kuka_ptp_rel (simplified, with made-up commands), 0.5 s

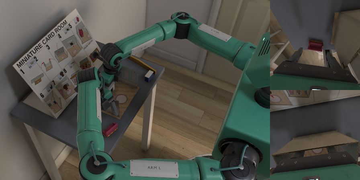R joints 89 17 -85 83 -97 93 66, 651 -16 59, 9 0 -100, 0 -100 0, 65. L joints 95 30 -94 88 -71 105 43, 571 152 74, -36 11 -93, -28 -96 0, 87. Torso joints 486. Base. Camera 184 718 1103, 27 -57 -78, -90 -44 2

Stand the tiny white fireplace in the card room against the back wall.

R: PTP_REL {A1 -0.65, A2 -0.07, A3 -0.40, A4 -0.26, A5 -0.48, A6 -0.61, A7 -0.15}
R: GRIP(80.0)
L: PTP_REL {A1 -0.01, A2 -0.03, A3 -0.01, A4 -0.05, A5 0.00, A6 0.01, A7 -0.03}
